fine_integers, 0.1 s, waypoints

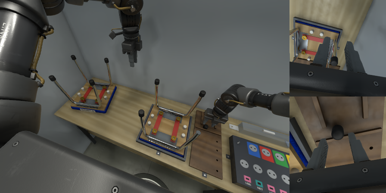R 586 -251 75, 0 0 -100, -5 -100 0, 40. L 601 249 410, 0 -1 -100, 100 -2 0, 29. Base. Camera 123 25 753, 61 21 -76, 32 -95 0
58554,-25137,7462,-31378,860,-7,4048,60100,24946,40994,22348,21993,-63,2927,0,0,0

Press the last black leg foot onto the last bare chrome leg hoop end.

58574,-25139,6464,-31377,1106,-2,4048,60108,24922,40984,22344,21991,112,2927,1,0,0
